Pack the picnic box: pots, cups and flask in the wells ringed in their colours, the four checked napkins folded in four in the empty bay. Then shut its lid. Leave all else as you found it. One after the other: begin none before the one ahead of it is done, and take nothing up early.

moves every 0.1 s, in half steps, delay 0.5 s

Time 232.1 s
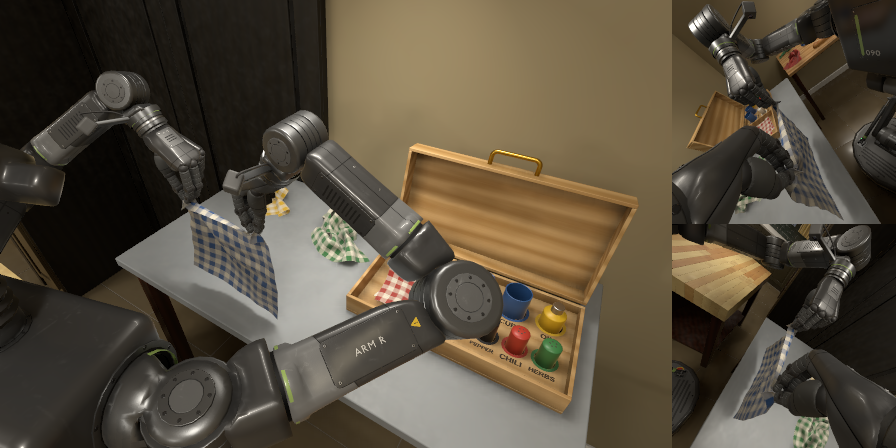C538 R464608386500600500422500563000t517545625i524555625m507548626r490543556l478542551e539597331 L423608412500600500411500545000t517459624i523444624m506450627r490457556l478458551e339599410

R521526533 L519528533
R521526535 L521528533
R519528535 L521528535
R519530533 L521528533
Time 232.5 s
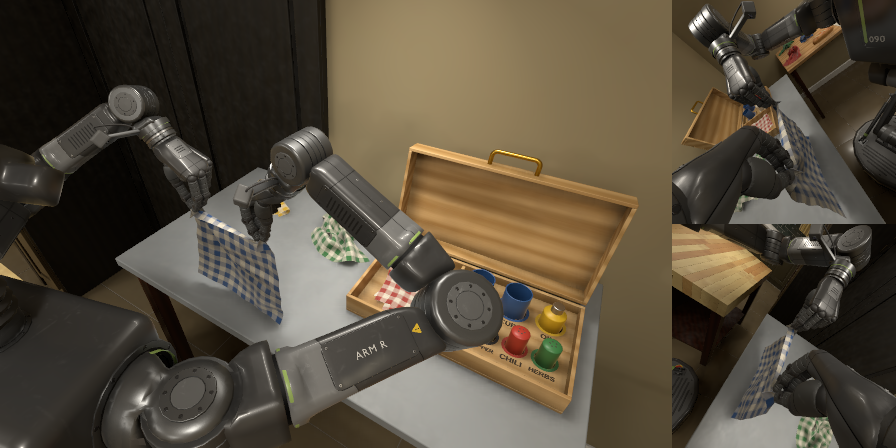C538 R466616389500600500422500563000t517545625i524555625m507548626r490543556l478542551e539600330 L425616415500600500411500546000t517459624i523444624m506450627r490457556l478458551e340603410

R520530531 L518530531
R520530531 L518530531e525504503
R518530529 L518532531
R516532530 L518530529
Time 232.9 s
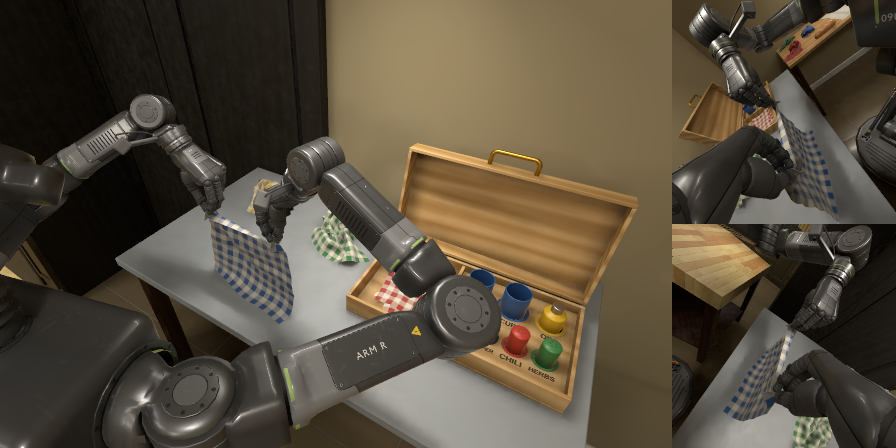C538 R471622396500600500422500563000t517545625i524555625m507548626r490543556l478542551e539604331 L429623422500600500411500545000t517459624i523444624m506450627r490457556l478458551e344606411

R518532531 L518532529
R518532531 L518532531
R518532529 L518534531
R518532529 L518534529
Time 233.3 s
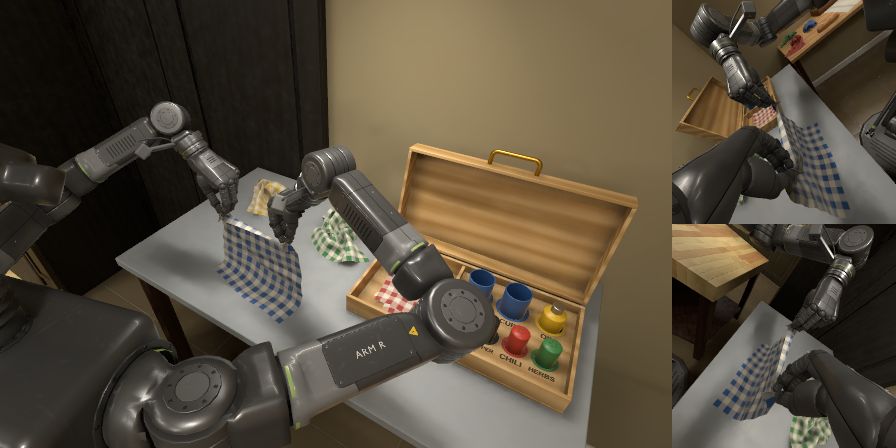C538 R475629404500600500422500563000t517545625i524555625m507548626r490543556l478542551e539607332 L434629429500600500411500546000t517459624i523444624m506450627r490457556l478458551e350608412

R518532529e492508514 L516532530
R518532529e492506514 L516530530
R518530529 L515530528
R513524524 L514524522
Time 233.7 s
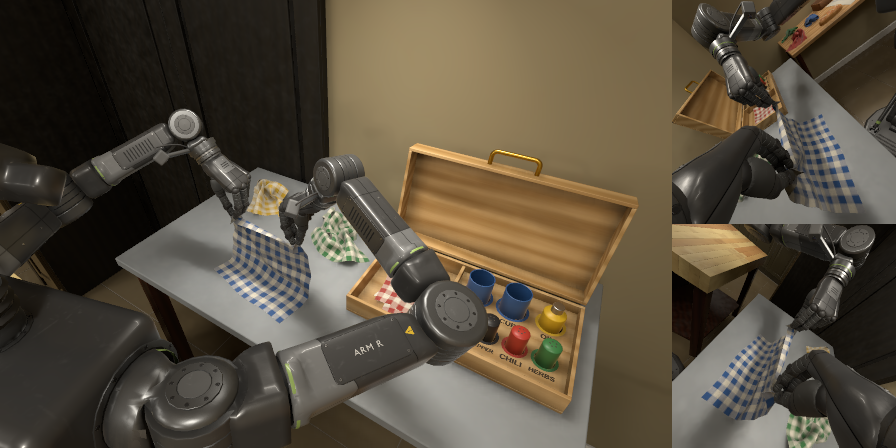C538 R479636410500600500422500563000t517545625i524555625m507548626r490543556l478542551e538611334 L438636436500600500411500545000t517459624i523444624m506450627r490457556l478458551e356610412

R509518517 L509516517
L503506507
R498500500 L498500500
hold
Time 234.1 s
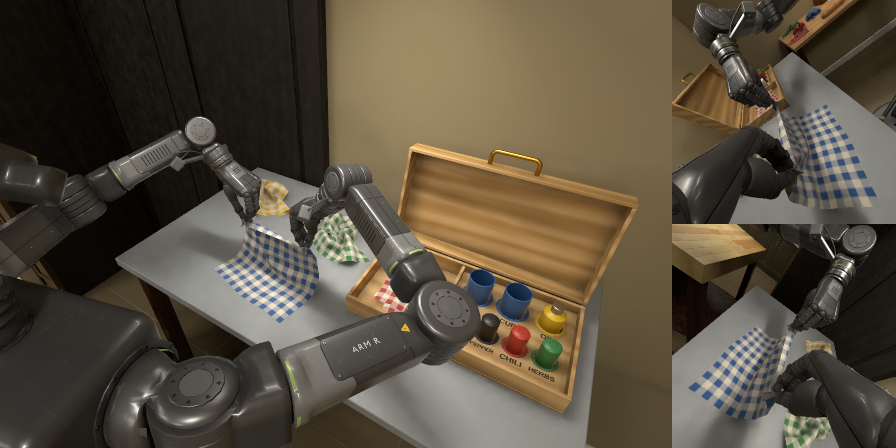C538 R483644417500600500422500563000t517545625i524555625m507548626r490543556l478542551e536613336 L442644443500600500411500545000t517459624i523444624m506450627r490457556l478458551e363612412

L496498499
hold
hold
R493502493500502500500 L493502495500502500500
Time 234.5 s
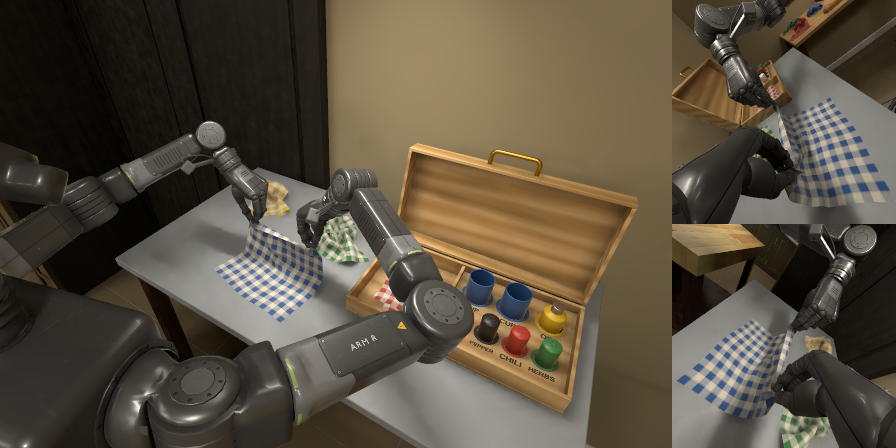C538 R486648421500600500422500563000t517545625i524555625m507548626r490543556l478542551e535615338 L445648447500600500411500546000t517459624i523444624m506450627r490457556l478458551e368613411

R484506489500504500500 L486508492500504500500
R476512482500506500500 L478514490500506500500
R472514479500506500500 L473516487500508500500
R469514477500506500500 L472516483500508500500
R469514475500506500500 L474516481500508500500
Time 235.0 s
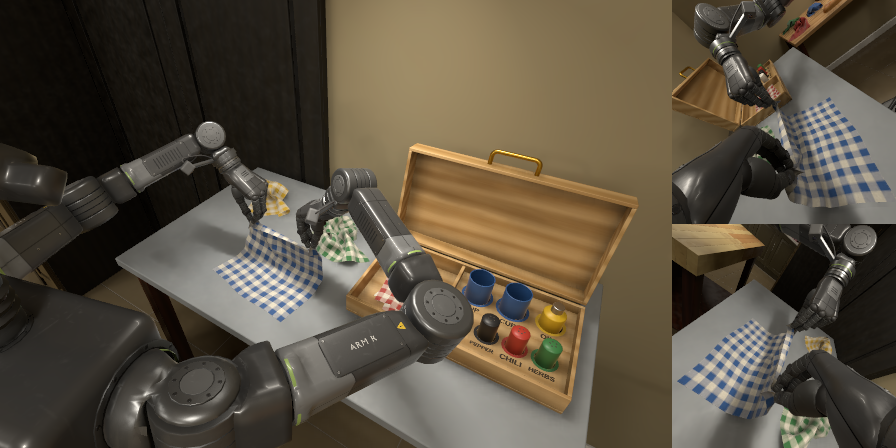C538 R486648421500600500422500563000t517545625i524555625m507548626r490543556l478542551e535615338 L445648447500600500411500545000t517459624i523444624m506450627r490457556l478458551e368613411

R470514473500506500500 L473516479500506500500
R472512473500506500500 L475514476500506500500e467510498
R472512473500506500500 L475516476500506500500
R472514471500504500500 L475518476
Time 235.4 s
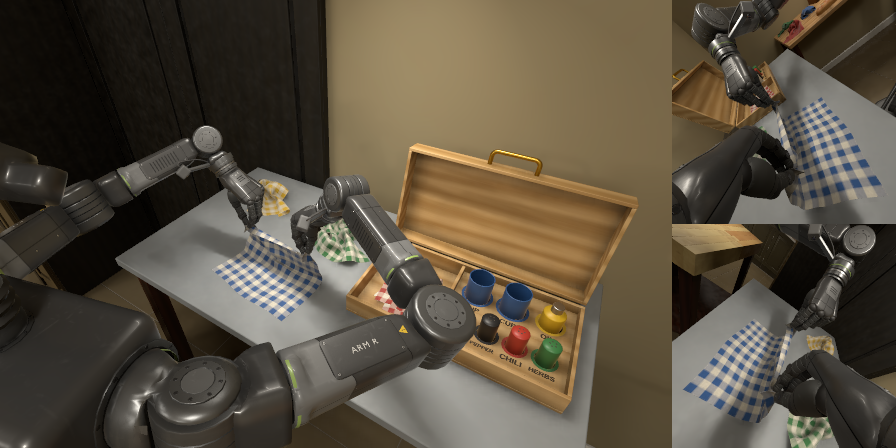C538 R482651418500600500425500566000t517545625i524555625m507548626r490543556l478542551e536616336 L441651445500600500413500549000t517459624i523444624m506450627r490457556l478458551e364615411

R474516470500504500500 L479520477498504500500
R476518472500504500500 L480520479500504500500
R477520474500504500500 L482522479500504500500
R477522476500504500500 L482522481500504500500
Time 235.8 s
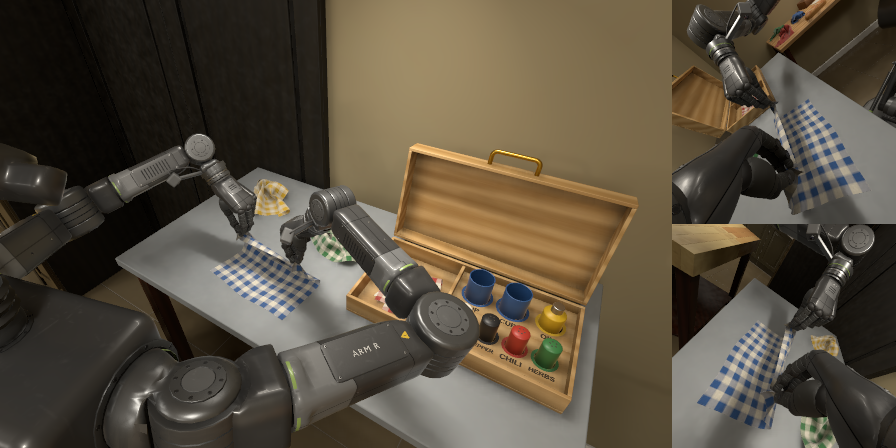C538 R476654413500600500428500569000t517545625i524555625m507548626r490543556l478542551e537617333 L436655441500600501415500553000t517459624i523444624m506450627r490457556l478458551e357618411

R479524476 L482526481
R479526477500502500500 L482526483
R482528479 L486528482
R482530481 L487528484
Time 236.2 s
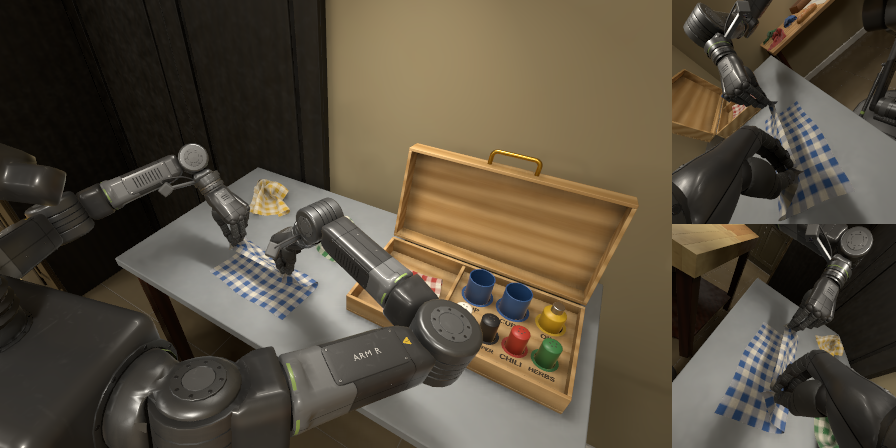C538 R471658407500600500430500572000t517545625i524555625m507548626r490543556l478542551e538619331 L432659436500600500417500556000t517459624i523444624m506450627r490457556l478458551e351622410

R484532481e499508496 L487530484
R486532482 L489528486
R489526488 L492522489
R492522489 L495516493
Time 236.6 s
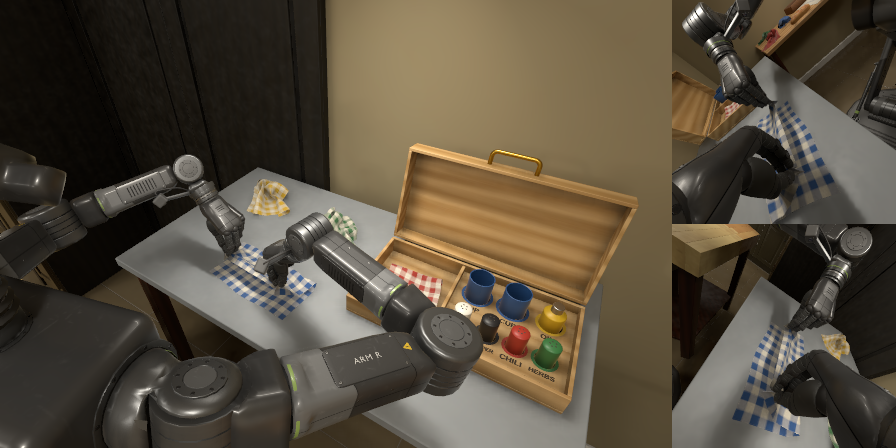C538 R467663403500600500432500573000t517545625i524555625m507548626r490543556l478542551e538621329 L429665433500600500418499558000t517459624i523444624m506450627r490457556l478458551e347625409

R495516493 L495512495
R497514494 L495510495
R495512495 L495510495
R495510495 L497508496
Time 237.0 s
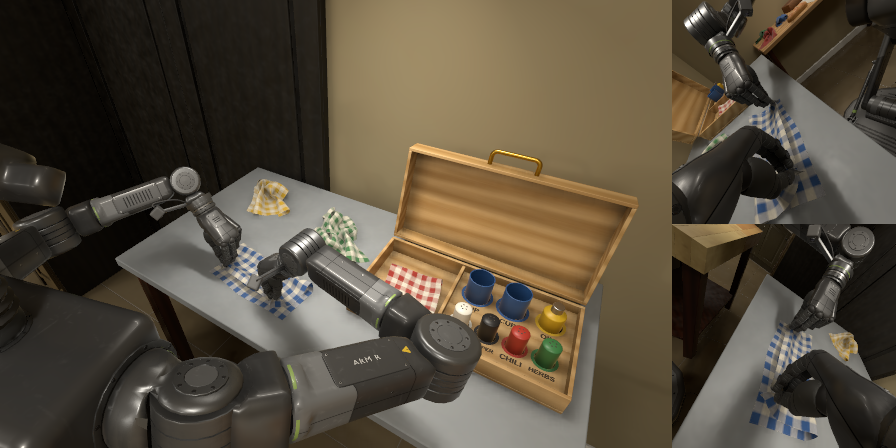C538 R464670399500600500432500573000t517545625i524555625m507548626r490543556l478542551e538623328 L426671430500600500418499557000t517459624i523444624m506450627r490457556l478458551e343629407

L498504498
hold
hold
R500500498 L497500496
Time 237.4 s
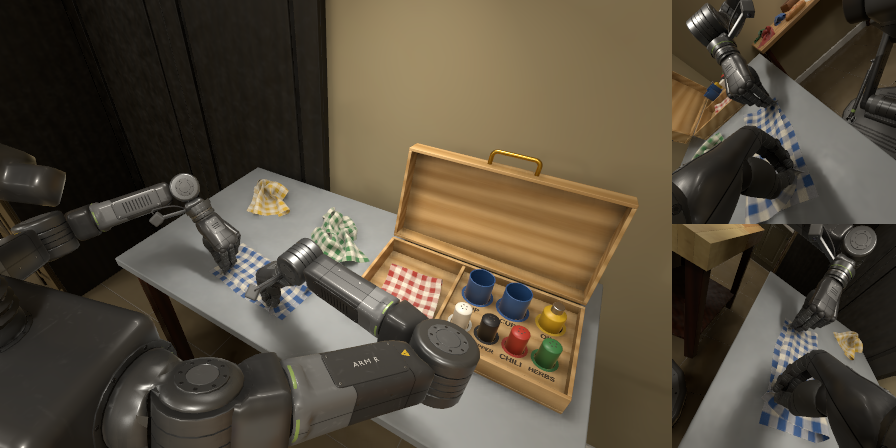C538 R463674398500600500432500573000t517545625i524555625m507548626r490543556l478542551e537625328 L425674429500600500418500558000t517459624i523444624m506450627r490457556l478458551e342631406

R500500498500498498500 L495500495500498498500
R500502498 L495500493500496498500
R498500500500496500500 L495500493500496500500
R498502500 L495502493
R500500498500496500500 L497502494500498500500e492494500
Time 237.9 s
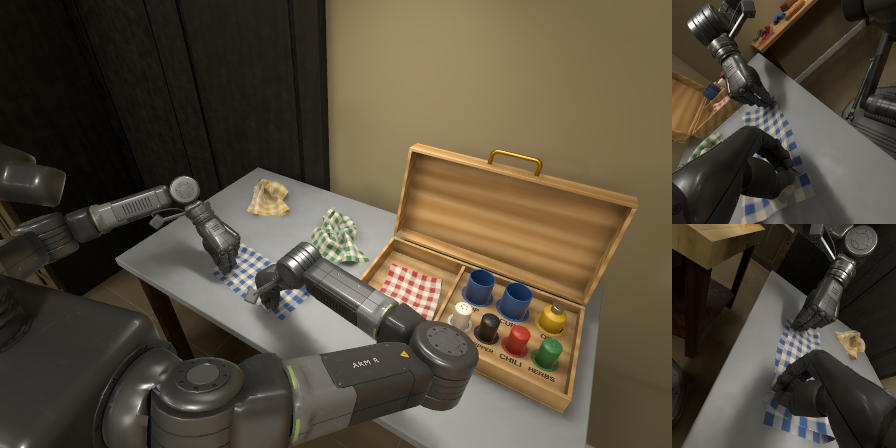C538 R462676397500600500432500573000t517545625i524555625m507548626r490543556l478542551e537626328 L425676429500600500418500558000t517459624i523444624m506450627r490457556l478458551e342631406

R500500498 L497500496
L498500498500498500500
L498500498
hold
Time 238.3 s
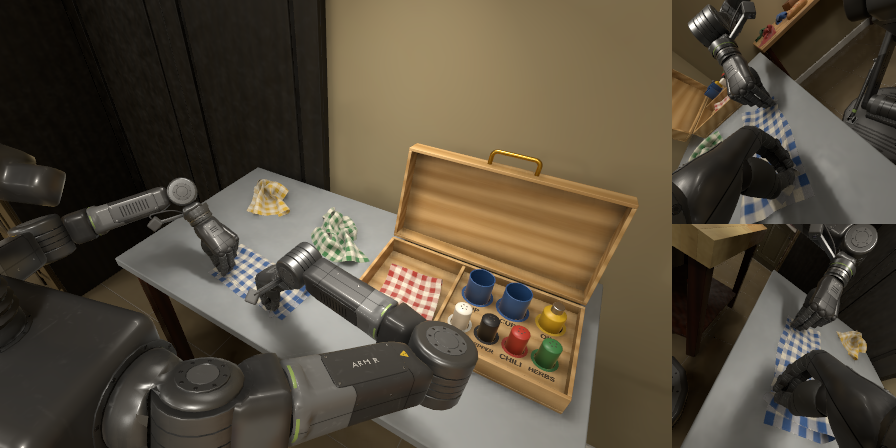C538 R462676397500600500431500572000t517545625i524555625m507548626r490543556l478542551e537626328 L424676428500600500417500556000t517459624i523444624m506450627r490457556l478458551e340632405

hold
hold
hold
R500500498
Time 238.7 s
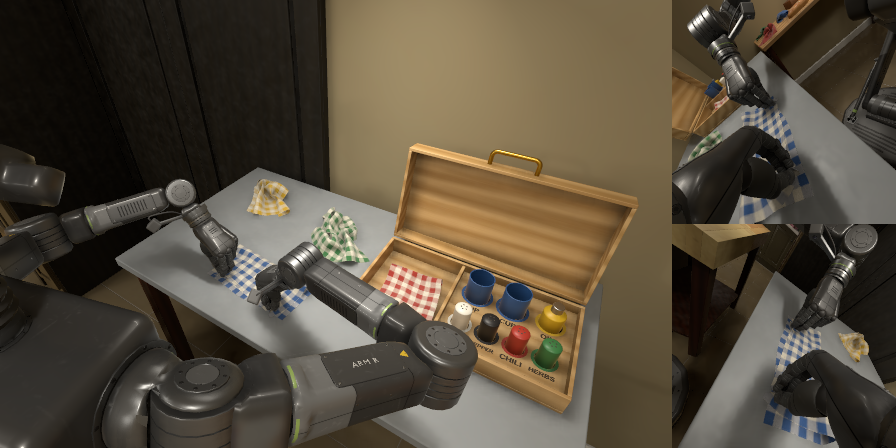C538 R462677397500600500429500571000t517545625i524555625m507548626r490543556l478542551e537626328 L424677427500600500416500555000t517459624i523444624m506451626r490457556l478458551e339631405

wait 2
R502500498t499510496m499494497 L496500501t499492497
R503500495t499502499i499500500m500501499r500499502l500499501 L494500501t499498499i501496501m500500498r500501502l500501501
R503500495t499488501i499510500m500512501r500499504l501497503 L493500503t498510500i501489501m501487499r500502506l501501503
R505500495t498478500i499514500m500521500r500496507l501498507 L493500503t498519501i501485502m500481500r500503507l501502507
R505498495t498478500i500516500r500498508 L494498503t498520501i500488501m500483499r500501507l501502506
R505500493t499478499i500512500m499519499l500500504 L494498503i500491500m499483499
R503500493t499485498i500508499m499509499l500500502 L494498503i500493500r500499503l500501502
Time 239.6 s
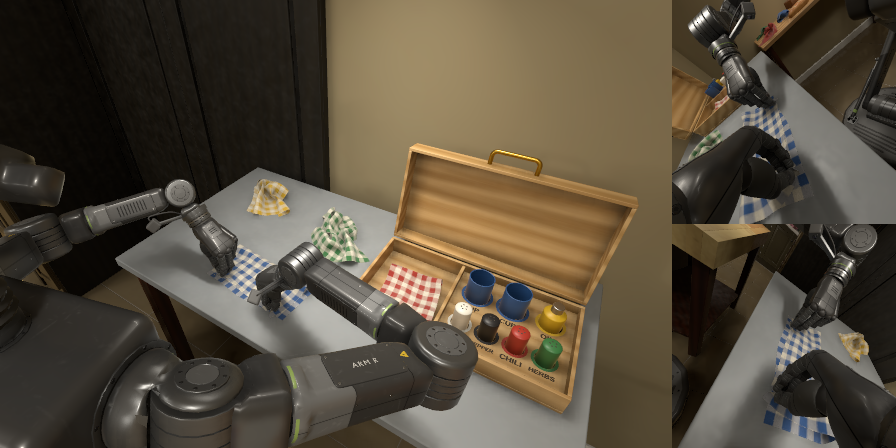C538 R463677397500600500429500571000t517545625i524556625m507548626r490543556l478542551e537626328 L424677427500600500416500555000t517459624i523444624m506450626r490457556l478458551e339631405

R503498495t500496500i500505500 L494498501m500496501r500500502l500500502
R503498495t500502500m500499500r500500501 L494498501m500502501l500500501
R503498495t500505501i501501500 L494498503
R503498495i501499500 L494498503t500499500i501500500
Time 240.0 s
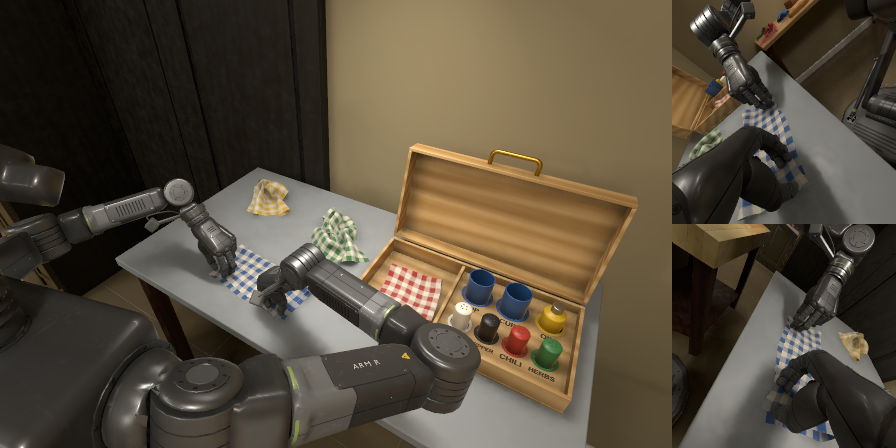C538 R464677396500600500429500571028t515526625i523570625m507567626r490540564l479539558e538626327 L423677428500600500416500555030t515476625i523431625m506432625r490460564l479461558e338631405

R505498495i500498500 Lt500499500i501501500
Ri500501500 L496498501
Rt500505499i499498500m500498500r500500499 Li500502500
Rt501509498i499496499m500496499r500500497l501500497
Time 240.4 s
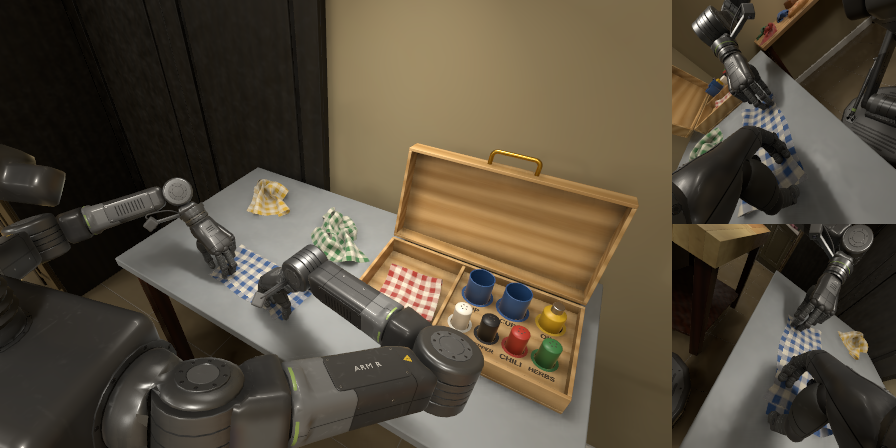C538 R465677396500600500430500571041t515519624i523576625m506574625r490540566l479539559e538626325 L422677429500600500416500555039t515479624i523425625m506426625r490460566l479461560e338631405

Rt501509498m500495499 Li499502500
Ri500496500r500500497 Li499502500
Rt499493502i501500501m500503501r500500502l500500502
R498492498t499491502r500500502l500500502 L500490498
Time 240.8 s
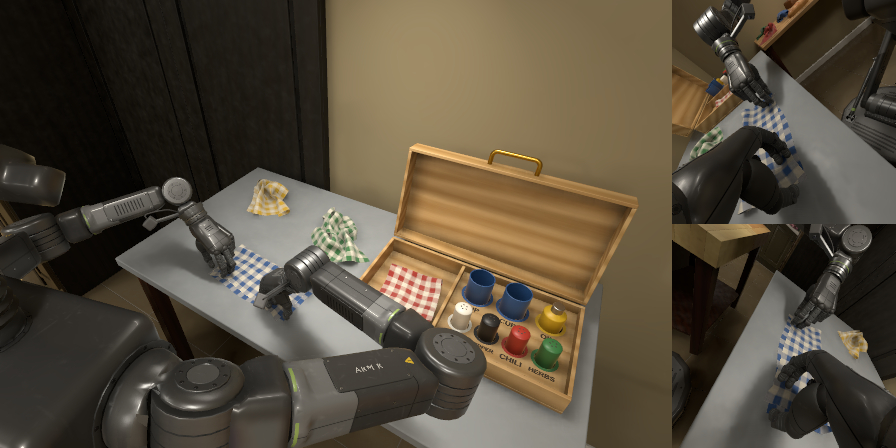C538 R466677395500600500429500571038t515521624i524576625m506573625r490540566l479539559e539625324 L421677430500600500416500555037t515479624i524425625m506427625r490460566l479461560e338631405

R498486498 L500484498i500501500
R500480498r500500501l500500502 L500478498
R500478498l500500501 L498474498
R498476498 L496466503i500499500
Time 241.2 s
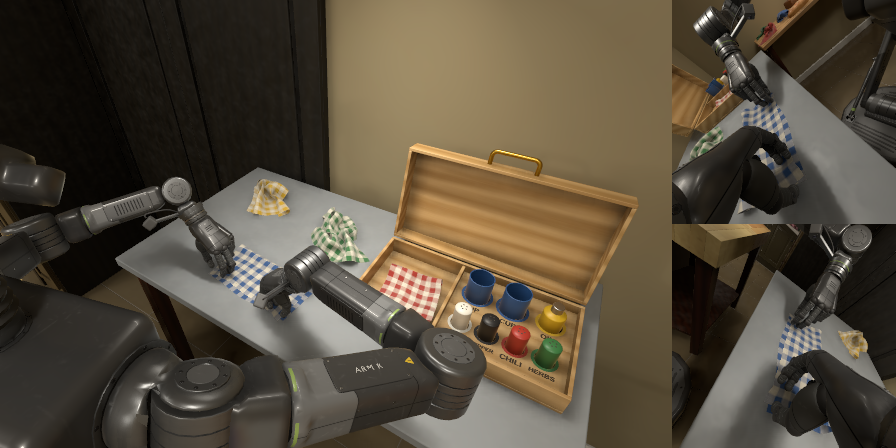C538 R466677395500600500430500571024t516530622i523571625m506568624r490540563l479539556e539625324 L421677430500600500416500555036t515479624i524427625m506427625r490460566l479461560e338631405

R498472502 L496460509500498500500
R498464511500498500500 L494456522500492500500
R496460519500496500500 L490456534500488500500
R494464530500494500500 L486460543500486500500
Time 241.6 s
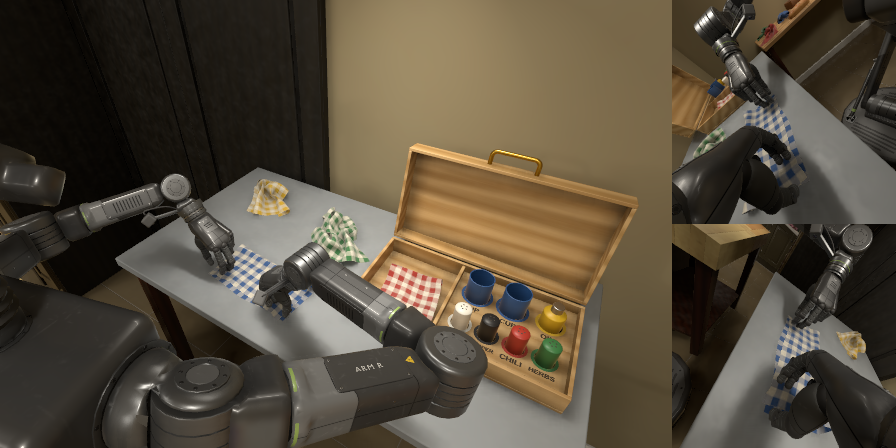C538 R466674395500600500430500571035t515522624i524572625m506572625r490540565l479539559e539625324 L421674430500600500416500555036t515479624i523428625m506427625r490460566l479461560e337630405

R491470538500492500500 L487466547500486500500
R492474542500492500500 L485468548500486500500
R492474544500492500500 L485466550500486500500
R492476542500492500500 L487468547500486500500
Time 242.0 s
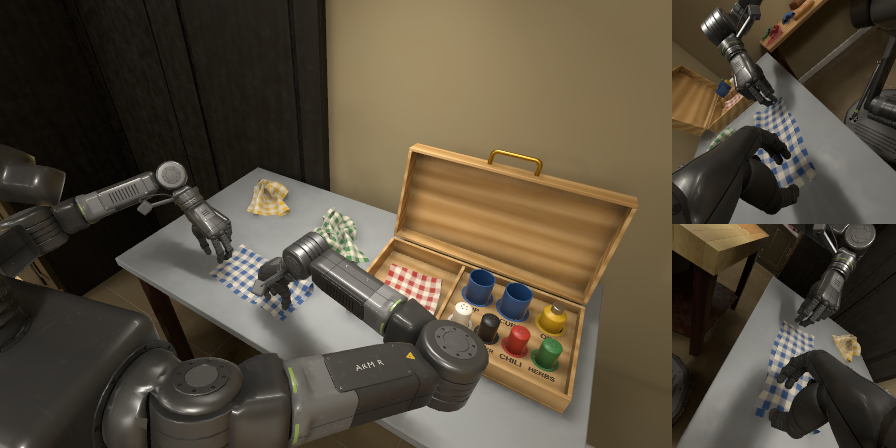C538 R465668396500600500429500570036t515521624i524572625m506572625r490540566l479539559e539623325 L420665433500600500414500551036t515479624i523427625m506427625r490460566l479461560e337627406

R492476542502490500500e479490541 L487468547502486500500
R493478538502492500500e482486536 L486470545502486500500
R494480534500494500500 L488470541500486500500e512472508
R494486523500496500500 L492478530500490502500
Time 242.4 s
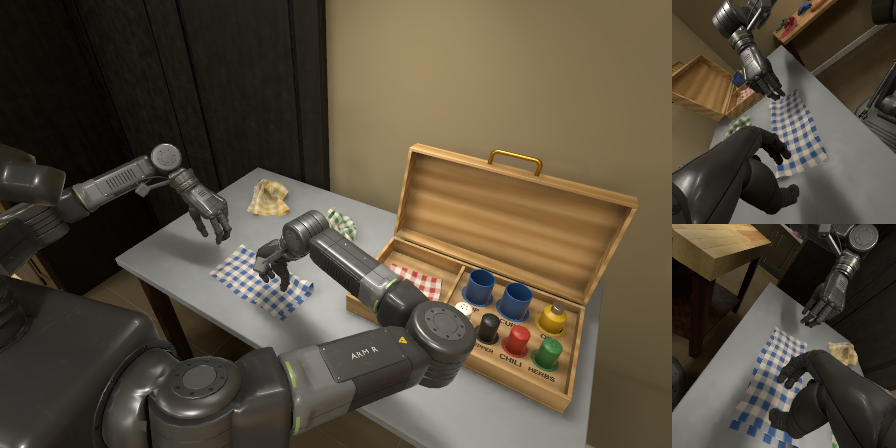C538 R464662405500600500425500566036t515521624i524572625m506572625r490540566l479539559e536621333 L417658443500600500409500542036t515479624i523427625m506427625r490460566l479461560e339623408

R497490515 L494484520502494502500
R499494504500498500500 L497492507
hold
hold
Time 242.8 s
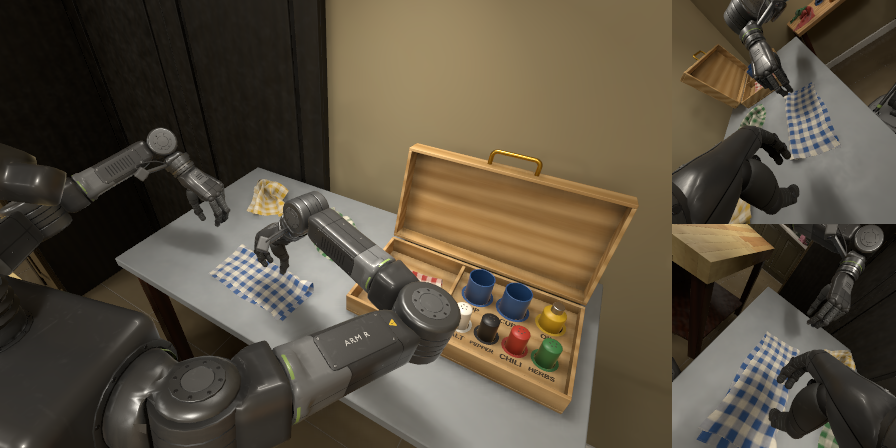C538 R462658414500600500421500562036t515521624i524572625m506572625r490540566l479539559e533619341 L414652453500600500406501533036t515479624i523427625m506427625r490460566l479461560e341618409

hold
hold
R492504502t500497500i500503500m500503500
R485510505
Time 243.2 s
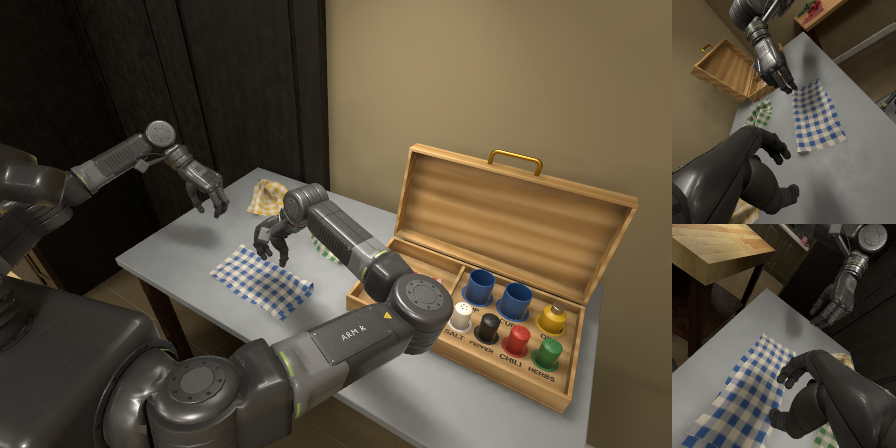C538 R462656417500600500420500560036t515521624i524572625m506572625r490540566l479539559e531618344 L413650457500600500404500529036t515479624i523427625m506427625r490460566l479461560e343615410

R473518509
R466524513502498500500
R460528514
R462530515
R466536513
R473542509500498500500
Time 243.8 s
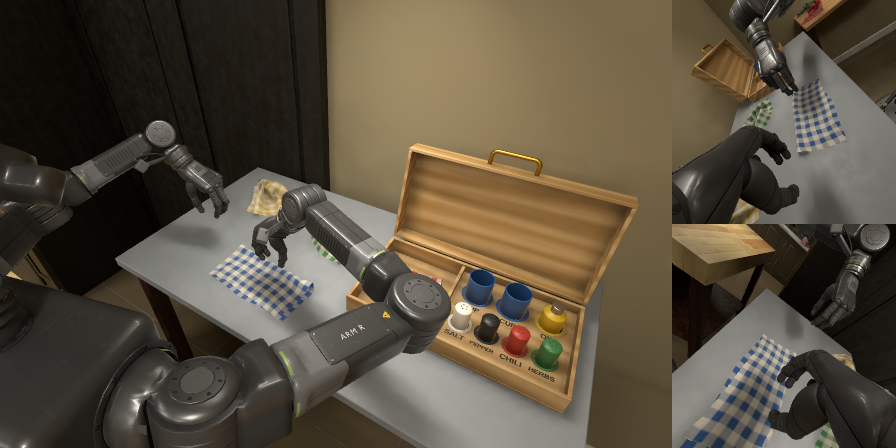C538 R461657417500600500420500560040t515520624i524574625m506574625r490540566l479539559e530619345 L414650457500600500404500529036t515479624i523427625m506427625r490460566l479461560e343615410

R482542503
R492538500
R498528498
R500518498
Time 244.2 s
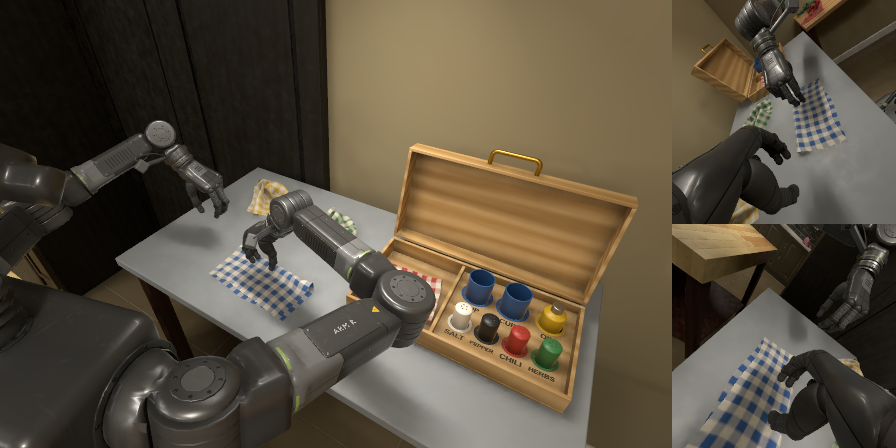C538 R453663421500600500419500559041t515519624i524575625m506575625r490540566l479539559e525622350 L413650457500600500404500529036t515479624i523427625m506427625r490460566l479461560e343615410

R500512498
R500508500
R500508498
R500508498
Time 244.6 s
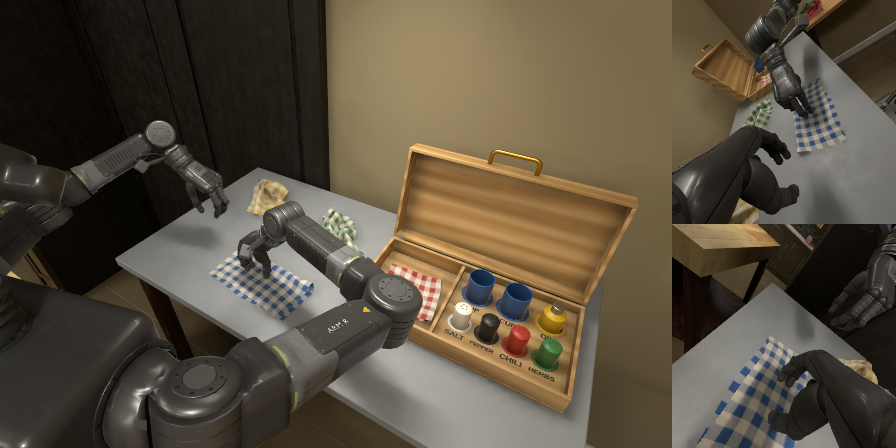C538 R449672422500600500419500558041t515519624i524575625m506575625r490540566l479539559e522627352 L413650457500600500404500529036t515479624i523427625m506427625r490460566l479461560e342615410

hold
hold
hold
Rt500506500i500495500m500495500
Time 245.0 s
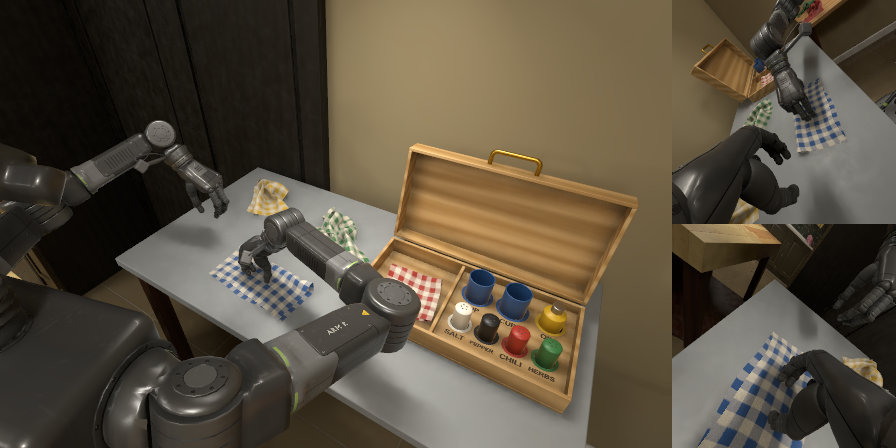C538 R449676422500600500419500558041t515519624i524575625m506575625r490540566l479539559e521628352 L413650457500600500404500529036t515479624i523427625m506427625r490460566l479461560e342615410

hold
Ri500495500
Rt500505500i500495500m500495500
Rt500505500i500495500
Ri500495500m500495500
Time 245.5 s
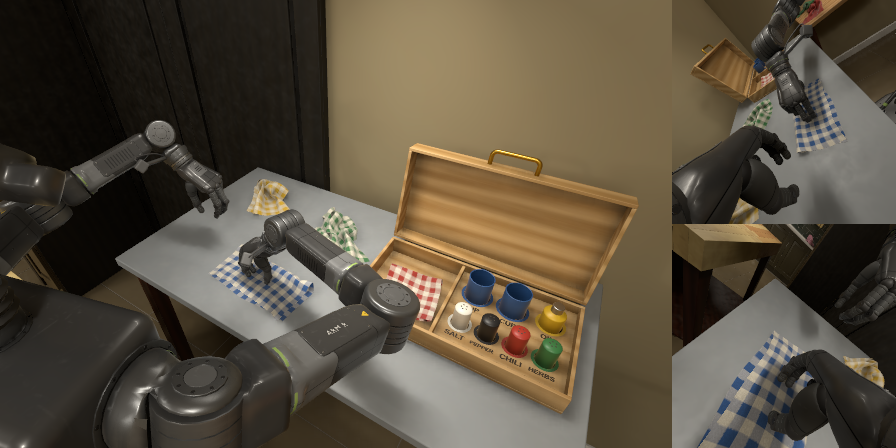C538 R449677422500600500419500558041t515519624i524575625m506575625r490540566l479539559e521629352 L413650457500600500404500529036t515479624i523427625m506427625r490460566l479461560e343615410

Rt500505500i500495500m500495500
Rt500505500i500495500m500495500
Rt500505500i500495500m500495500
R502502498t500505500i499494500m500495500
